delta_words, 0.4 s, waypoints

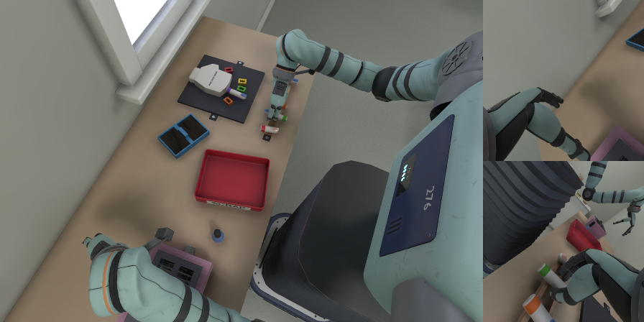R 139 681 493, 0 100 -1, -36 -1 -93, 24, tips 13 21 104, 17 58 105, 3 57 105. L -218 563 61, 1 100 0, 90 -1 -44, 81, tips 13 10 103, 18 -89 104, 3 -90 105. Base. Camera 1513, 4 90 43, 100 -5 0

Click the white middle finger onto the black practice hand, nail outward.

R down 2 near 1 tipaway 0 close 9t500505500i500496500m500495500 L right 0 B500500500
